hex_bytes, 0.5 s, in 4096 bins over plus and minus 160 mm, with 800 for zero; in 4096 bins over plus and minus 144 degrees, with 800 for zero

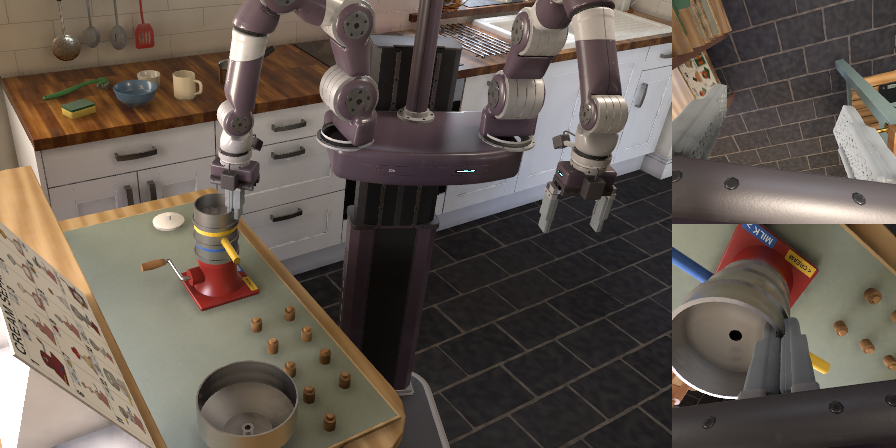R -174 784 1276, -2 100 -1, 97 2 -23, 5. L 489 649 1080, 0 100 0, 99 0 13, 94. Base. Camera 1012, 3 53 85, 100 -6 0

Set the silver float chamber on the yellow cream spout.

7FE801828800800800FF97FE7FC800800800800000800800800
